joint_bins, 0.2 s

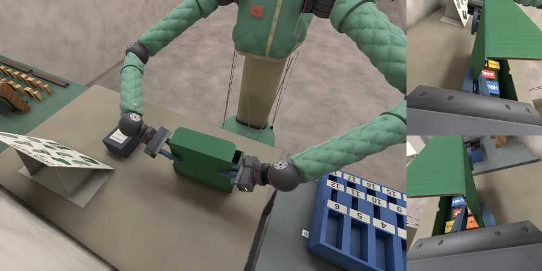R joints 58 39 -64 84 -61 61 -68, 860 -92 157, -5 86 -50, 100 5 -2, 30. L joints 76 43 -93 88 140 -43 104, 853 83 157, 1 -87 -50, -100 -2 1, 7. Torso joints 743. Base. Camera 1186 187 781, -56 -30 -77, -43 90 -3

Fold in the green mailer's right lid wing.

129 128 127 128 127 128 128 1 128 128 128 128 128 128 128 0 128 128 128 128
